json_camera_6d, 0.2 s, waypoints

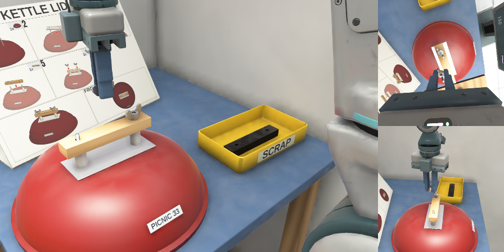R -130 -59 524, -2 87 49, 46 44 -77, 14. Base. Camera 408, 2 -87 -49
{"arm": {"position": [-0.130, -0.059, 0.524], "rotation": [0.887, -0.211, 0.411, 0.462, 0.438, -0.771], "gripper": 0.014}, "base": [0.000, 0.000, 0.000]}

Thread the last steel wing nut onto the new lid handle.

{"arm": {"position": [-0.150, -0.043, 0.497], "rotation": [0.804, -0.278, 0.526, 0.595, 0.399, -0.697], "gripper": 0.000}, "base": [0.000, 0.000, 0.000]}
